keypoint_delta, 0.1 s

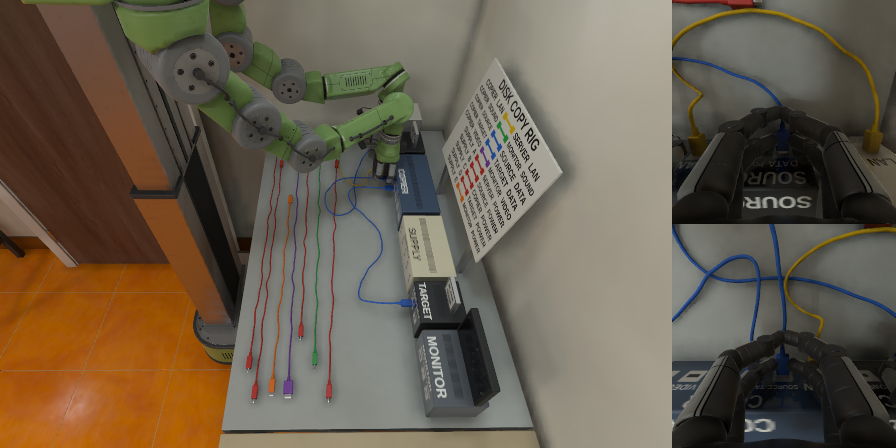R 164 827 877, -6 100 0, -4 0 100, 0, tips 19 -4 145, 18 5 146, -18 11 145, -18 -15 146. L 162 827 1027, -9 100 0, 3 0 100, 0, tips 18 0 146, 18 -8 147, -18 -14 145, -18 12 145. Base. Camera 1677, 2 77 63, 100 -2 0

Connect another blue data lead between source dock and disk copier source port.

R509500500501501500501501500t500530478i500457463m500456467r500547466 L507500500501499504501499495t500467474i500548460m500545468r500456467 B500500500
